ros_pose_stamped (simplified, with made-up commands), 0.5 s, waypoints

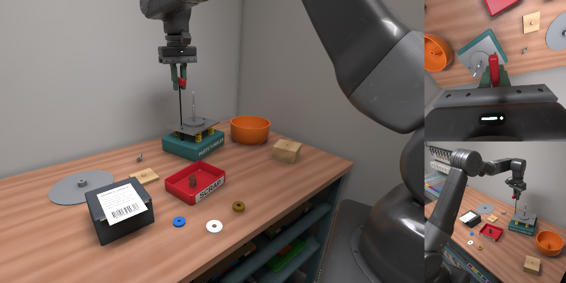R 692 -219 256, 0 0 -100, 45 89 0, 16. Base. Camera 183 348 402, 50 -76 -42, -83 -56 0
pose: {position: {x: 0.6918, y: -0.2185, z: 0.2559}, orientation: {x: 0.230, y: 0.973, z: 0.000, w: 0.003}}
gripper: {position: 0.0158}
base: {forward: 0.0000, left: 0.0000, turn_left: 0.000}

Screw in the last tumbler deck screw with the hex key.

pose: {position: {x: 0.6929, y: -0.2179, z: 0.2502}, orientation: {x: 0.468, y: 0.884, z: 0.000, w: 0.001}}
gripper: {position: 0.0000}
